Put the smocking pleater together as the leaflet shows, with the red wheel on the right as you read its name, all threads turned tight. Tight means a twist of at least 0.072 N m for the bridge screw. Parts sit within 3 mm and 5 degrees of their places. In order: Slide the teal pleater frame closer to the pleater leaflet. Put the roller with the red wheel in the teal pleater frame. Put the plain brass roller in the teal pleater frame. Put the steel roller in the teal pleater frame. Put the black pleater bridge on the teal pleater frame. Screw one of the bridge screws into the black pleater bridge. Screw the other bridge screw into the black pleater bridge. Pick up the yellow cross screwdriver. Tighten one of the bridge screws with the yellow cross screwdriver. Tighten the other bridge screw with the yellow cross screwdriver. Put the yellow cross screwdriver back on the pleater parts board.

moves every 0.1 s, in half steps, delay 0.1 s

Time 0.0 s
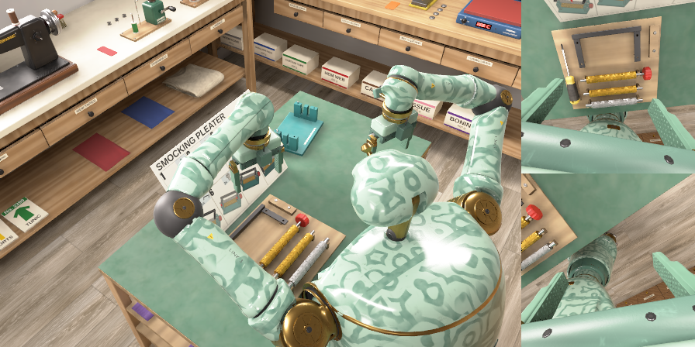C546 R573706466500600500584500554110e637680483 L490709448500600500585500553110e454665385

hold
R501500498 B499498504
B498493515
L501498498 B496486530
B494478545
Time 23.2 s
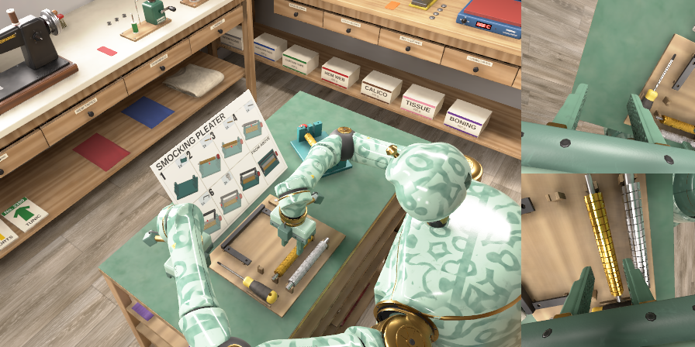C546 R510757430500600500579500439038e549717489 L453732390500600500549500587052e480686322

R505540501
R503528501e504508502
R503518501
hold
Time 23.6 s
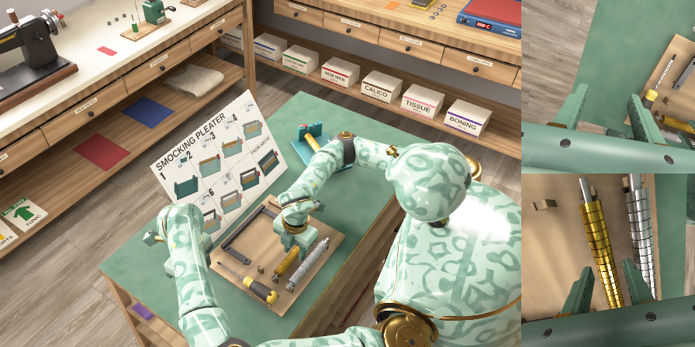C546 R512766431500600500579500439038e551722491 L453732390500600500549500587052e480686322

R500502500
hold
R500500500500500500462
R502498499
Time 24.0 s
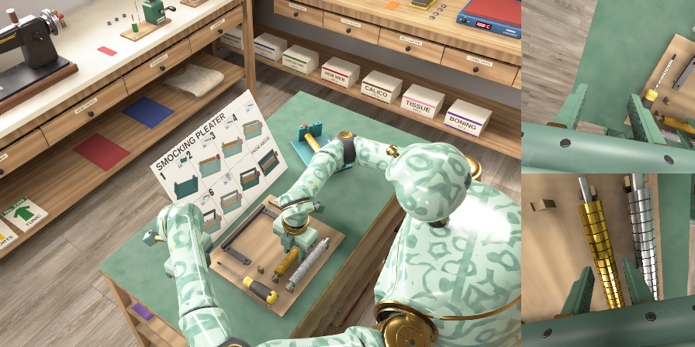C546 R512767431500600500579500439038e551722491 L453732390500600500549500587052e480686322

hold
R502498499
hold
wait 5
R503460501
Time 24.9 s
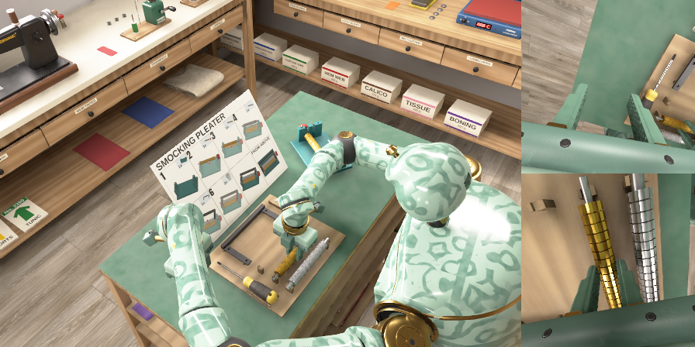C546 R512767431500600500579500439023e551722491 L453732390500600500549500587052e480686323

R504426502
R506410515500494504500
R512416532498488508500
R520440562495482512500
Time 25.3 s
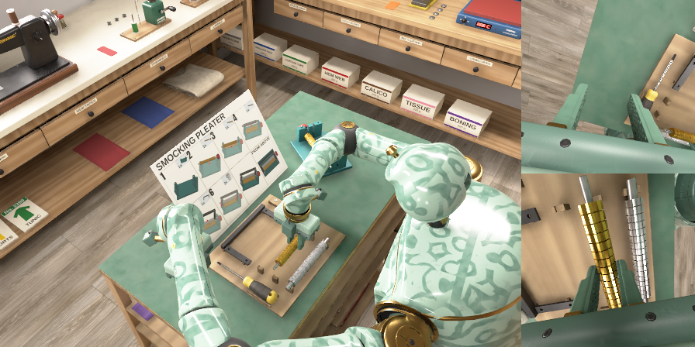C546 R513754433498600500581501441023e551715493 L453732390500600500549500587052e480686322

R529468585494476517500e579498579
R535488598495472519500e598516584
R536496600496470521500e614516579
R535498598498470520500e622512570
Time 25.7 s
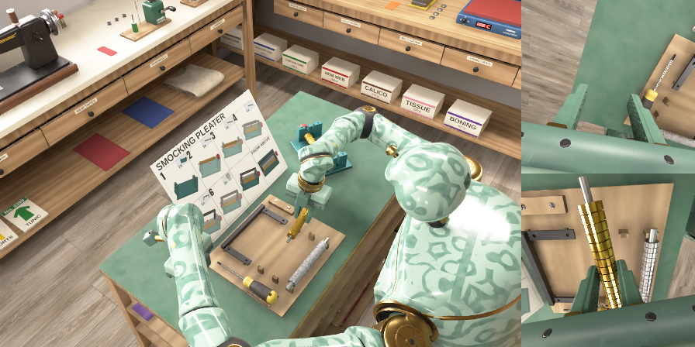C546 R519748451486599494590510457023e566713507 L453732390500600500549500587052e479686322

R535498598498470520500
R534498601499472522500
R534496601500472523500
R536496600503472524500
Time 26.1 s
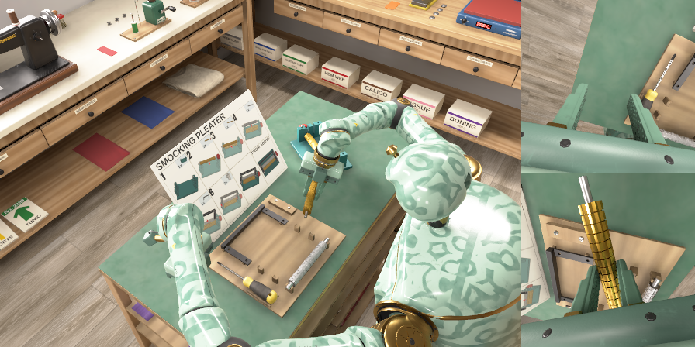C546 R526748475470595488594527479023e601716521 L453732390500600500549500587052e480686322

R536496600504474523500
R535498598504474523500
R536496600503474524500
R536496600505474525500
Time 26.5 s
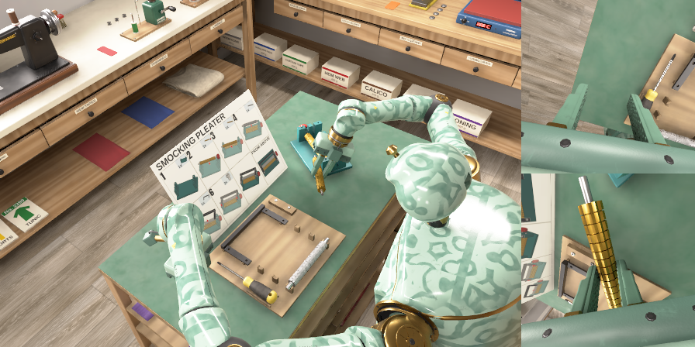C546 R533749493459590483591541497023e621714521 L453732390500600500549500587052e480686322

R535496602506476526500
R534496601508476525500
R536496600508476525500
R536496600511476526500
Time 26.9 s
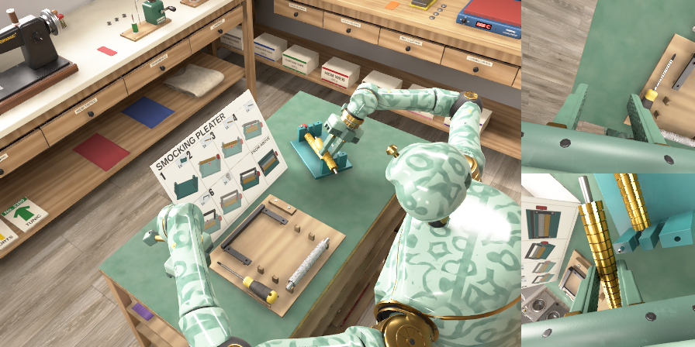C546 R540748515447582478581557515023e640709517 L453732390500600500549500587052e480686322

R534496596511478526500
R523496558507488517500
R509496520
hold
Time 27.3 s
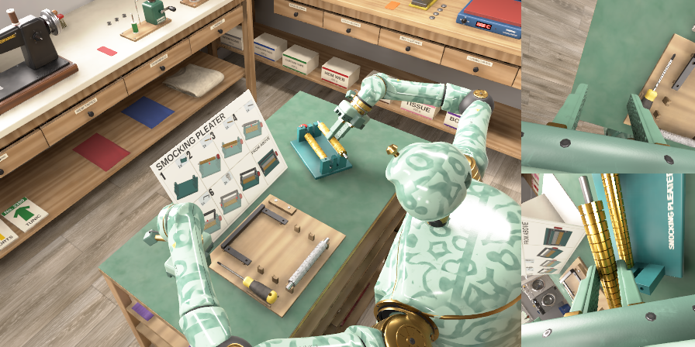C546 R546748531438574476569567528023e646706514 L453732390500600500549500587052e480686322

hold
hold
hold
R491504517499498503500
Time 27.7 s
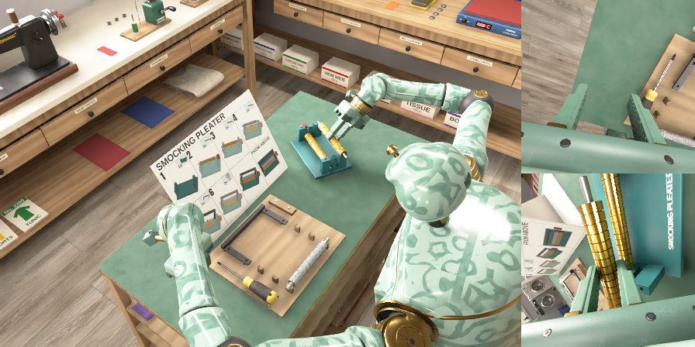C546 R546748530438575476569566528023e646706514 L453732390500600500549500587052e480686322

R482512536
R479516547498496504500
R480514544
R487510526
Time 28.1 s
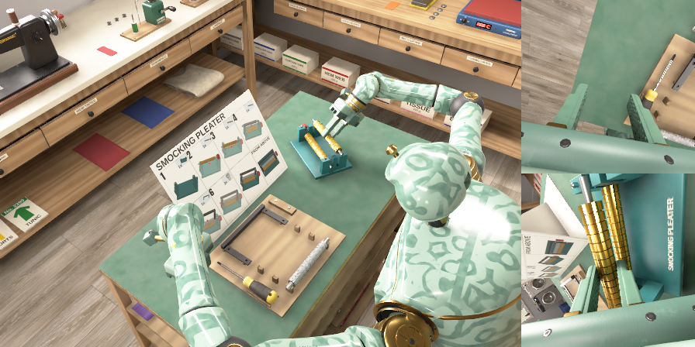C546 R542751538437573473567568529023e641710517 L453732390500600499549500587052e480686322

R496508509501500502500
R502512499
R503518498
R502522499
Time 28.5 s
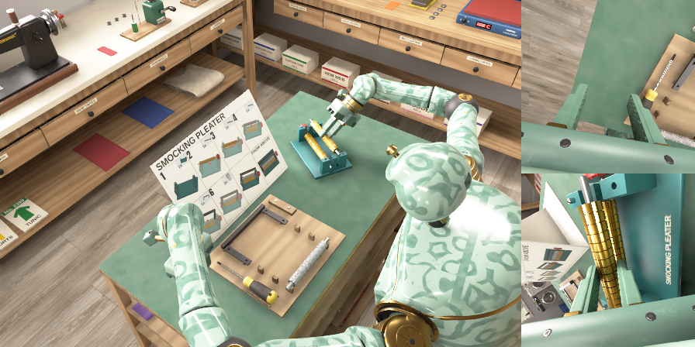C546 R541755540437573473567568529023e638712518 L453732390500600500549500587052e480686322

R502526499
R502536499
R499538498
R501530497
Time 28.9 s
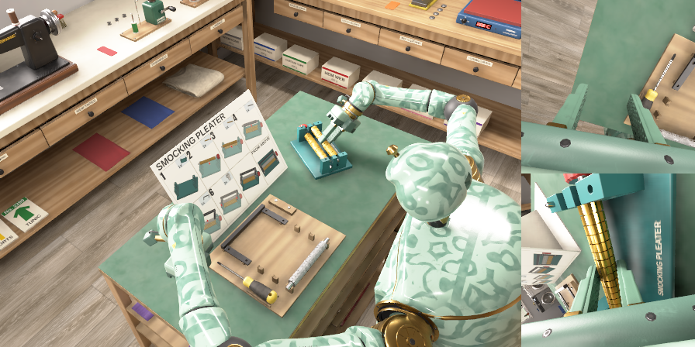C546 R541762540437573473567569529023e638713518 L453732390500600500549500587052e480686322

R501520497
R501510497
hold
hold
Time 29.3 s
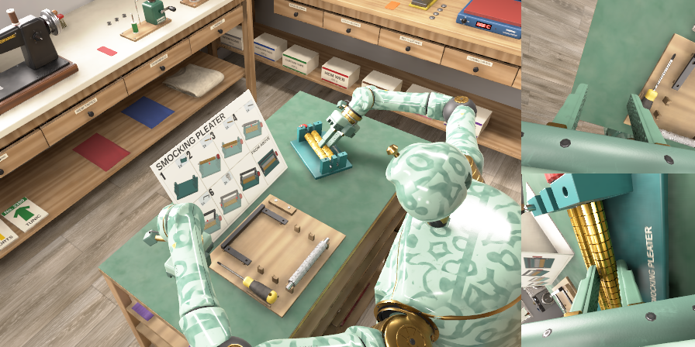C546 R541766540437572473567569529023e637714518 L453732390500600500549500587052e480686323

R499504498500500500510
R499504498500500500508
R499502498
hold
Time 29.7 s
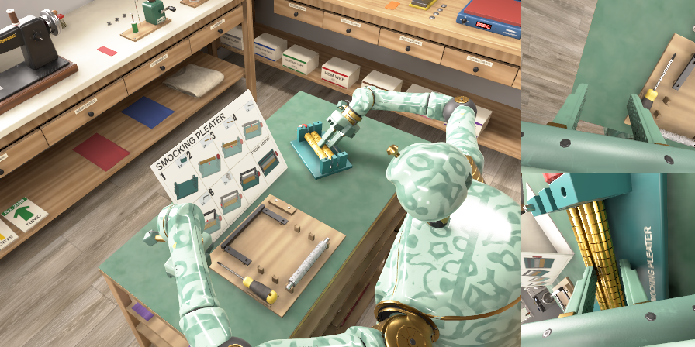C546 R541766540436572473566569529031e637714518 L453732390500600500549500587052e480686323

hold
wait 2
R504494500
R511486503
R515478505
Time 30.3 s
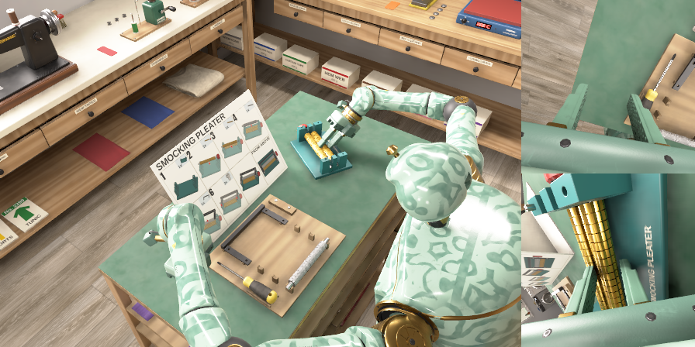C546 R542765540436572473566569529031e637714518 L453732390500600500549500587052e480686322

R515478505
R515478505
R514462504
R509426499
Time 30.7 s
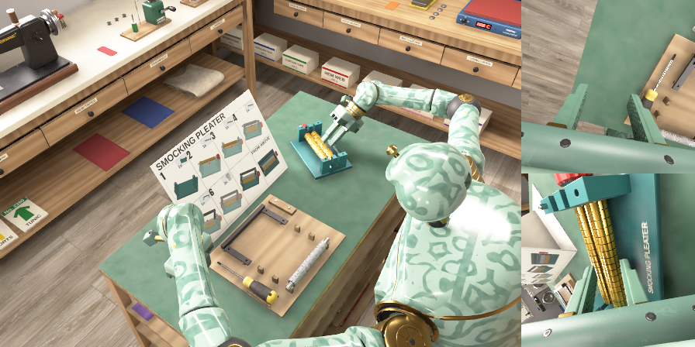C546 R545761542437572473567569529031e640712517 L453732390500600500549500587052e480686322

R499414475499504494507e510488497
R486438429495514484500e507490496
R474470390492520475500e501498497
R470488371491524473500
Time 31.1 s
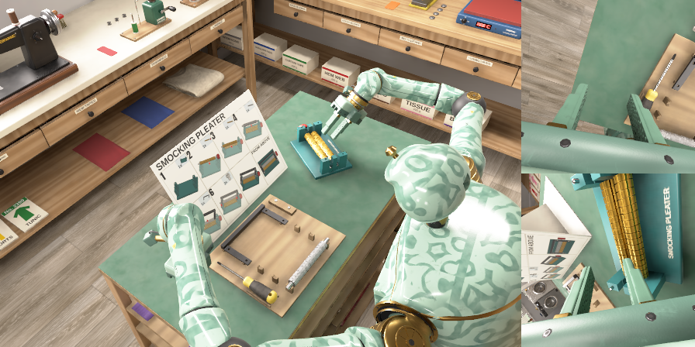C546 R543747532441577476573564523038e642709516 L453732390500600499549500587052e479687323

R473500367491526473500e464532510
R470504367493526472500e437568516
R471506368493528472500e410576516
R469500369494530474500
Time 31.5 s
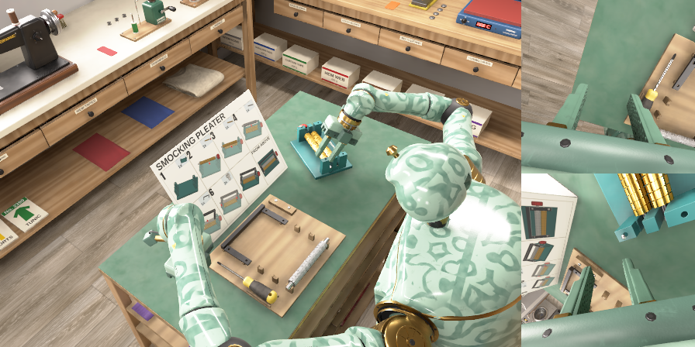C546 R536747501455587481589546501038e630720519 L453732390500600499549500587052e480686323

R469500369495530473500
R471502368496530474500
R471502368499530475500
R472500370499530475500
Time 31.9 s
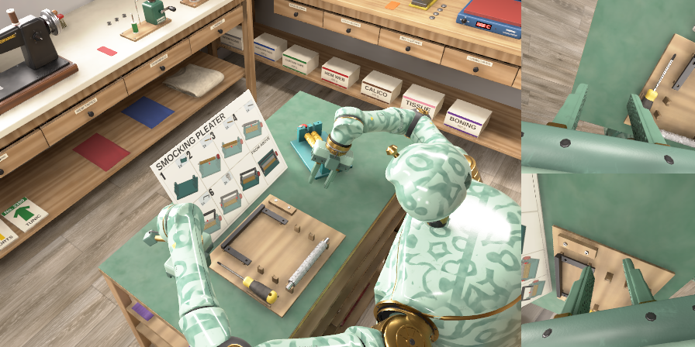C546 R530748477467594487594530482038e608726520 L453732390500600499549500587052e480686323

R471500368499530475500
R471500368500530477500e349468441
R471500368503530477500e359454426
R472500370503532477500e368452411
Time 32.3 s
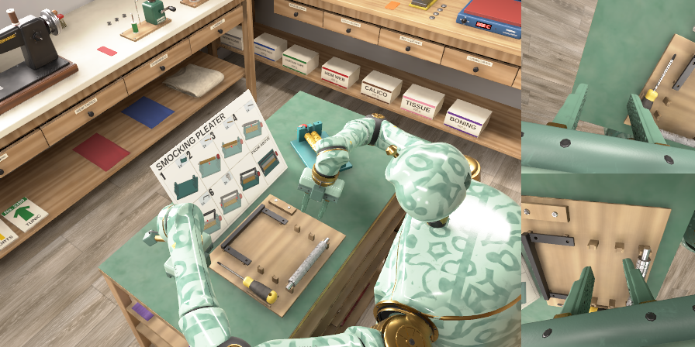C546 R524748450482598493591514462038e575723511 L453732390500600499549500587052e480686323

R473500367503532477500e381456396
R471500368506532478500e394464384
R476500393504526484500
R488500440502514492500
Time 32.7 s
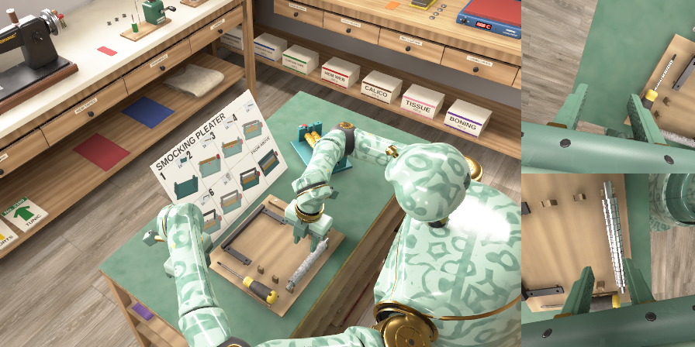C546 R517748423498600501581502442038e549713490 L453732390500600499549500587052e479686323

hold
hold
hold
hold
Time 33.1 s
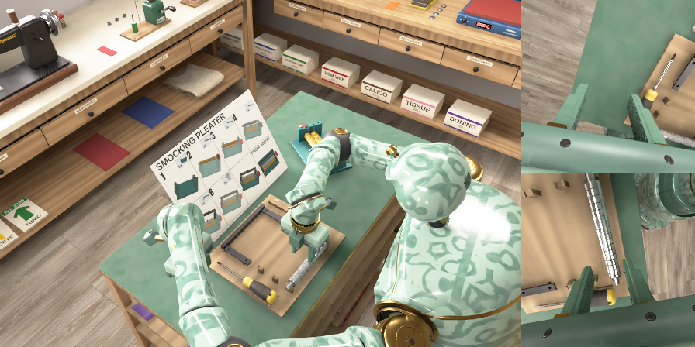C546 R516748418500600501579501439038e544712482 L453732390500600500549500587052e479686323

hold
hold
R500500500
hold
hold
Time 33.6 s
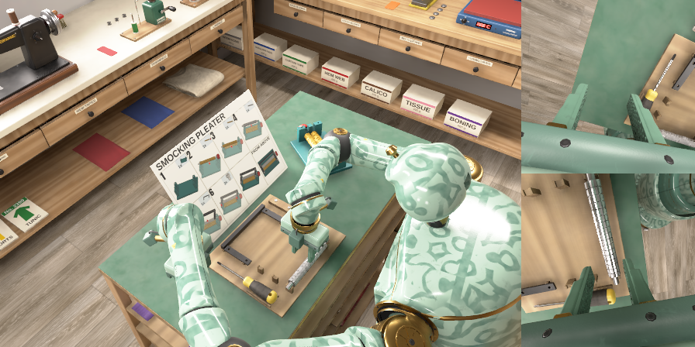C546 R516748418500600500579500439038e544712482 L453732390500600500549500587052e479686322

hold
R514528515
R526556529497500499500
R527564530
R518556519
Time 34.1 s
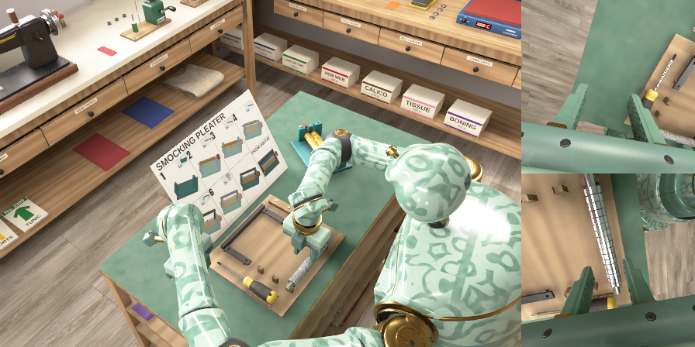C546 R519754421500600500579500439038e546717486 L453732390500600500549500587052e479686322

R510548508
R504540502
R503526501
R500516500e501498502
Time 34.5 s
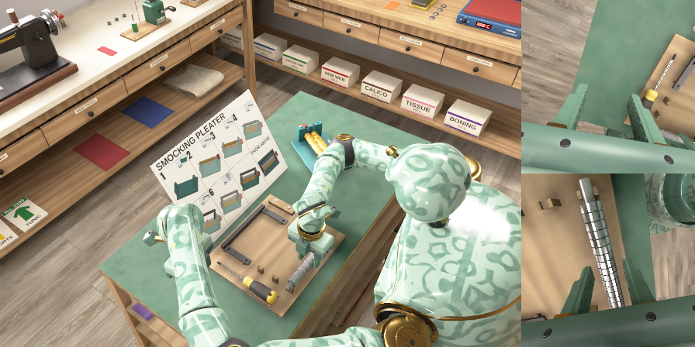C546 R521765424500600499579499439038e550724489 L453732390500600500549500587052e479686322

hold
hold
hold
R502498499500500500462
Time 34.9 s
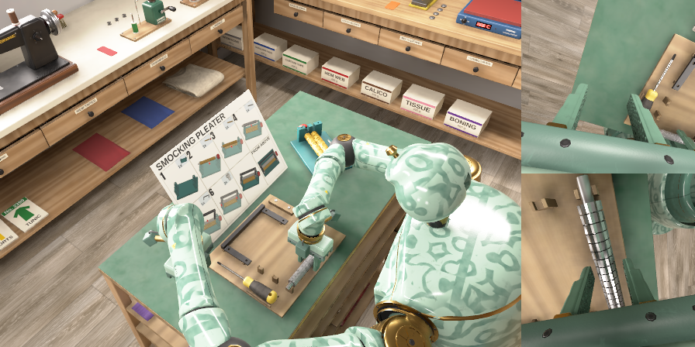C546 R521767424500600500579499439038e550724489 L453732390500600500549500587052e479686322

hold
R502500499
hold
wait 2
R502464499
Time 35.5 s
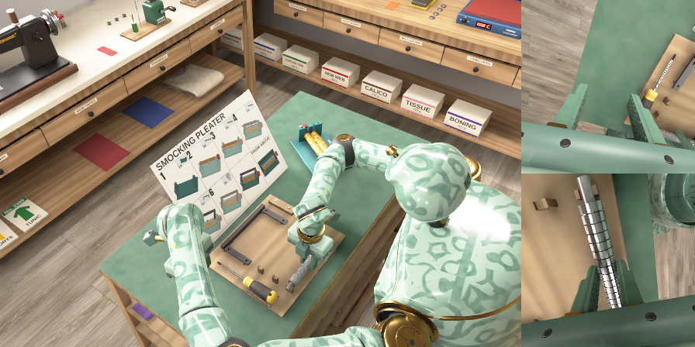C546 R521767424500600500579499439023e550724490 L453732390500600500549500587052e479686323

R501430502
R504410514501496502500
R508416533500490500500
R512440563500482500500
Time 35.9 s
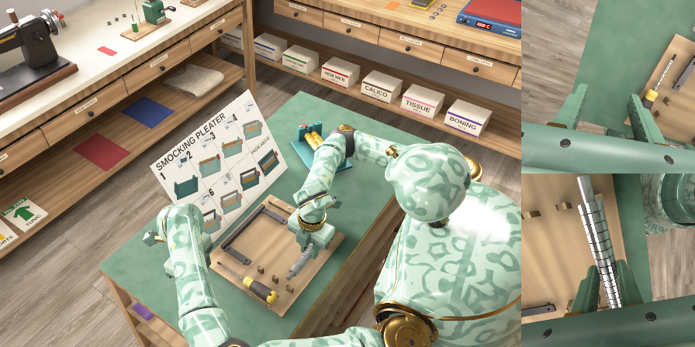C546 R521754426500600500581500441023e549716490 L453732390500600500549500587052e479686322

R516466590500476500500
R520484604500472500500e574486575
R521494606500470500500
R521498606500470500500
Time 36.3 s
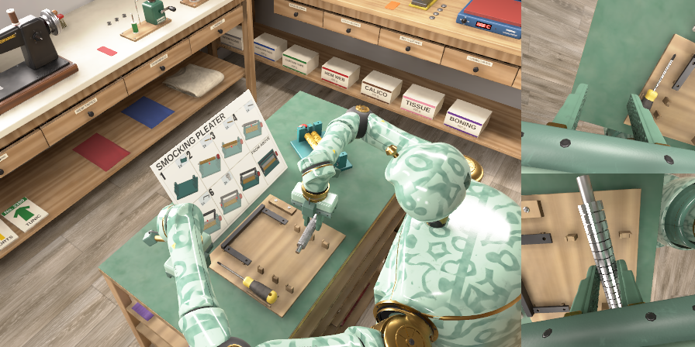C546 R525748444500600499590500456023e560709503 L453732390500600500549500587052e479686322

R519498607502470499500
R519496607502470499500
R519496607501470502500
R519496607501470502500
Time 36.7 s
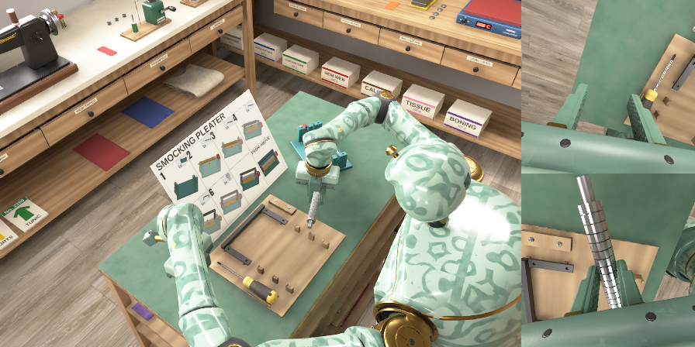C546 R529748467500600499597500477023e579706515 L453732390500600500549500587052e480686322

R520498609502470499500
R521498606502470499500
R519498607500468500500
R520496609501468502500
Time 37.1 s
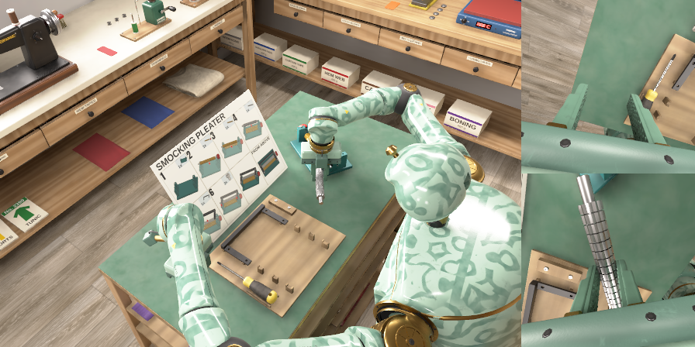C546 R533748489500600499600500500023e596703520 L453732390500600500549500587052e480686322

R520496609503470501500
R519498607502470499500
R519498607502470499500
R520498609503470501500
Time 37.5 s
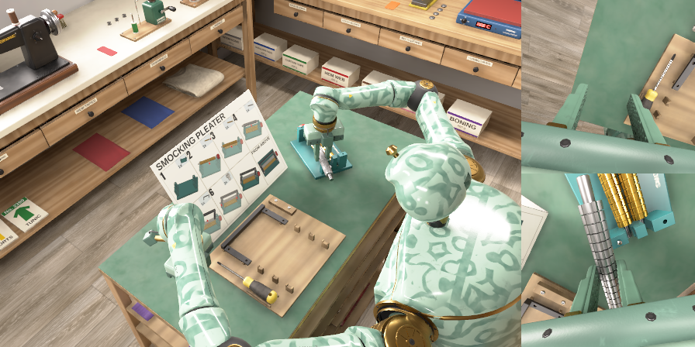C546 R537748511500600499597500523023e608702522 L453732390500600500549500587052e479686322

R519496603503472501500
R514496566502482499500
R505496525
hold
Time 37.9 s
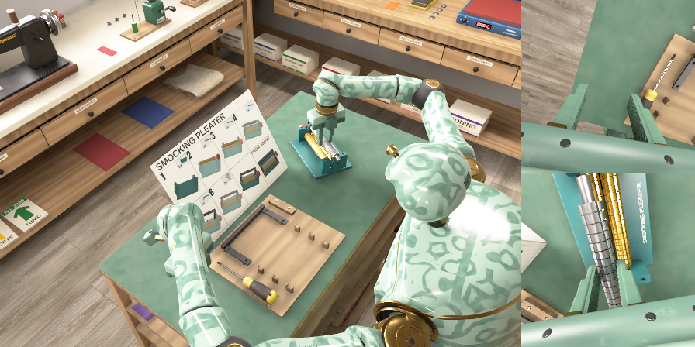C546 R540749528500600500592500538023e612701522 L453732390500600500549500587052e479686322

hold
R494502517499500503500
R486510536
R483514545
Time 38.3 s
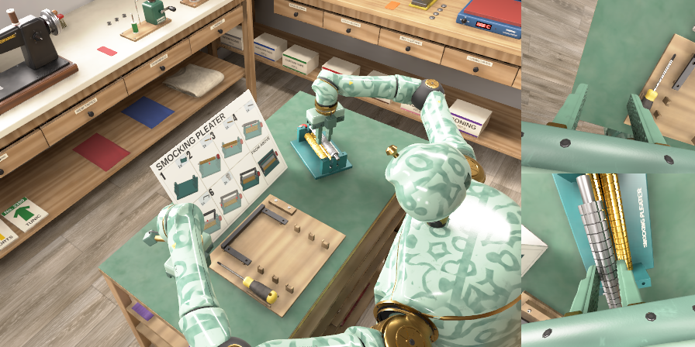C546 R539749531499600500592501538023e612701522 L453732390500600500549500587052e480686323

R483512542
R489510525
R498508508
R502510499501500502500
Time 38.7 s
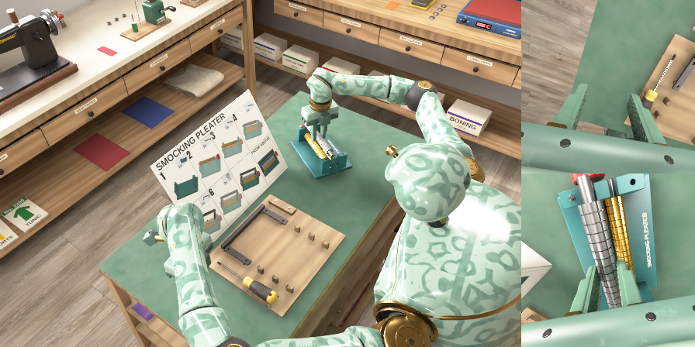C546 R536753538499600500593501538023e608702522 L453732390500600500549500587052e479686322

R502514499
R502518499
R501518497
R501516497
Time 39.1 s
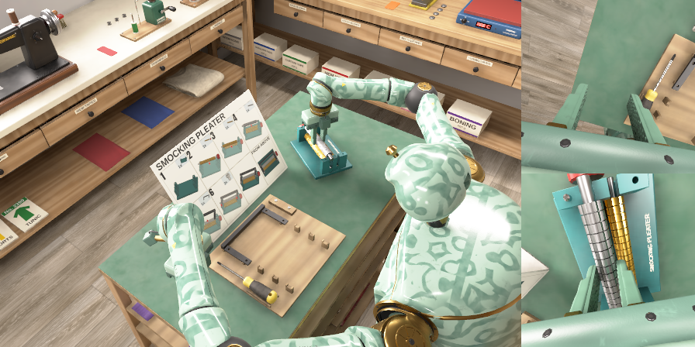C546 R536757538499600500593501538023e608704522 L453732390500600500549500587052e479686322

R502512499
R502506499
hold
hold
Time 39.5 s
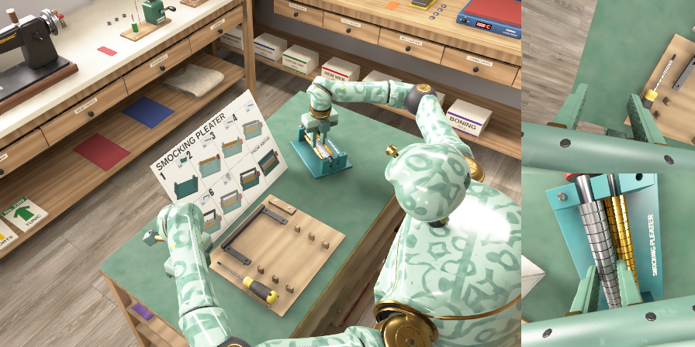C546 R536760538499600500593501538023e608705522 L453732390500600500549500587052e479686322

hold
R500498500500500500510
R500498500500500500508
hold
R502500499
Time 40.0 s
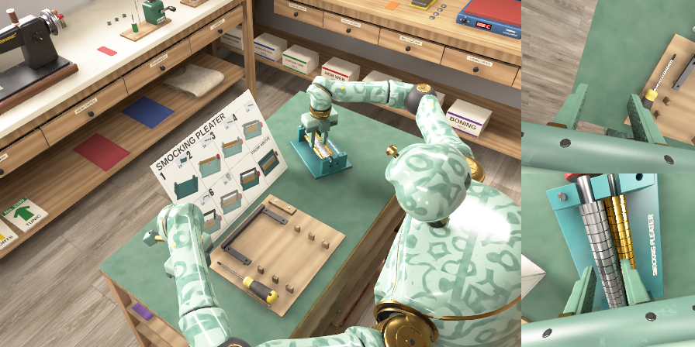C546 R536760538499600499593501538031e608705522 L453732390500600500549500587052e480686323

hold
hold
hold
R502470499
R497442495500502500500
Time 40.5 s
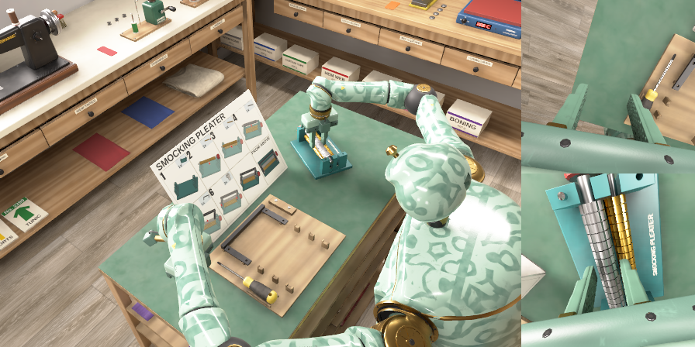C546 R536760538499600499593501538031e608705522 L453732390500600500549500587052e479686322

R476438468500510500500
R453456437500520500500
R431478411500530500500
R420496396500536500500
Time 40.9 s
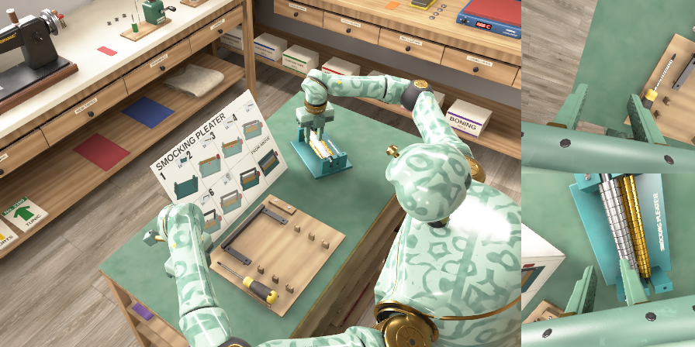C546 R528749527499600500597501525031e600701521 L453732390500600500549500587052e479686323

R419506390500538500500
R418508388500536500500
R416508389500536500500
R416508389500536500500e403518457
